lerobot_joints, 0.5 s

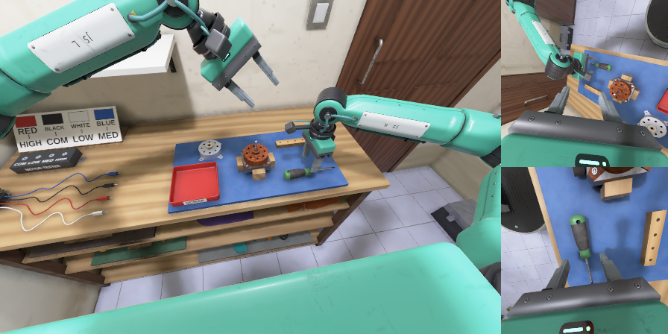R joints 85 60 -88 118 -94 89 -34, 503 -284 86, 0 0 -100, 100 4 0, 60. L joints 100 22 -75 102 -71 65 -97, 509 -105 349, 0 -67 -75, 0 75 -67, 58. Torso joints 564. Base. Head -10 50. Camera 131 -15 551, 63 -11 -77, -17 -98 0
{"right_j1.pos": 84.9, "right_j2.pos": 59.8, "right_j3.pos": -88.2, "right_j4.pos": 118.0, "right_j5.pos": -93.7, "right_j6.pos": 89.1, "right_j7.pos": -33.8, "right_grip.pos": 55, "left_j1.pos": 100.2, "left_j2.pos": 22.2, "left_j3.pos": -74.7, "left_j4.pos": 101.9, "left_j5.pos": -71.4, "left_j6.pos": 64.9, "left_j7.pos": -97.3, "left_grip.pos": 53, "t1.pos": 564.1, "forward.pos": 0.0, "left.pos": 0.0, "turn_left.pos": 0.0, "pan.pos": -10.0, "tilt.pos": 49.9}

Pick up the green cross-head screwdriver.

{"right_j1.pos": 80.3, "right_j2.pos": 59.3, "right_j3.pos": -90.1, "right_j4.pos": 117.0, "right_j5.pos": -98.3, "right_j6.pos": 84.9, "right_j7.pos": -35.7, "right_grip.pos": 55, "left_j1.pos": 100.2, "left_j2.pos": 22.2, "left_j3.pos": -74.7, "left_j4.pos": 101.9, "left_j5.pos": -71.4, "left_j6.pos": 64.9, "left_j7.pos": -97.3, "left_grip.pos": 53, "t1.pos": 564.2, "forward.pos": 0.0, "left.pos": 0.0, "turn_left.pos": 0.0, "pan.pos": -10.0, "tilt.pos": 49.9}
